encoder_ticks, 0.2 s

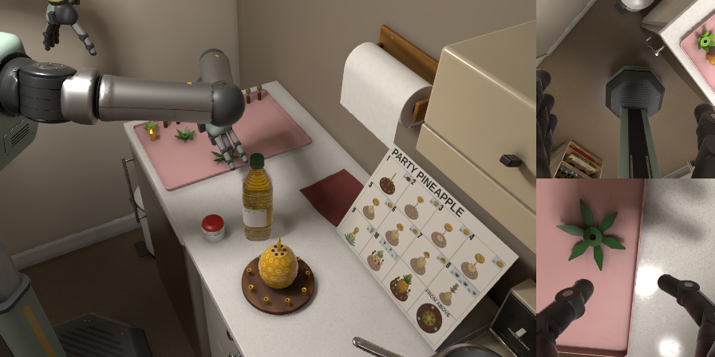R joints 68 65 -82 100 -75 -16 -114, 502 -399 96, 11 -3 -99, -56 -82 -3, 59, tips 0 -39 145, 23 102 129, 0 38 147, -23 103 129. L joints 123 19 -124 92 -66 30 -110, 570 124 309, 0 0 -100, 0 -100 0, 126, tips 0 76 145, 23 -74 147, 0 -74 147, -23 -74 147. Torso joints 921. Base. Camera -616 -944 1113, 69 24 -68, 33 -94 0
2820,2789,1113,3182,1197,1863,755,59,0,-39,145,23,102,129,0,38,147,-23,103,129,3444,2266,634,3098,1292,2385,796,126,0,76,145,23,-74,147,0,-74,147,-23,-74,147,921,0,0,2048

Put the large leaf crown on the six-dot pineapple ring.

2899,2682,1038,3019,1184,1948,657,60,0,-40,145,23,103,129,0,38,147,-23,103,130,3446,2267,635,3099,1291,2387,796,126,0,76,145,23,-74,147,0,-74,147,-23,-74,147,920,0,0,2048
